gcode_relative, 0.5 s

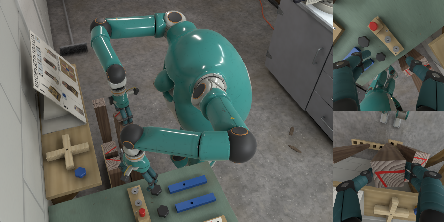R 352 59 957, 0 -1 -100, -31 95 -1, 53, tips 0 -35 145, 12 36 147, -12 36 147. L 348 412 1005, 0 0 -100, 76 -65 0, 75, tips 0 47 145, 12 -45 147, -12 -45 147. Base. Camera 389 1019 1966, -16 -67 -72, -97 24 -1

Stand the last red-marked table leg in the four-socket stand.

T1 G91 G1 X-10.1 Y35.9 Z-7.1 A-0.1 B0.2 C-12.3 S38.6
T2 G91 G1 X0.0 Y0.0 Z0.0 A0.0 B0.0 C0.0 S75.2
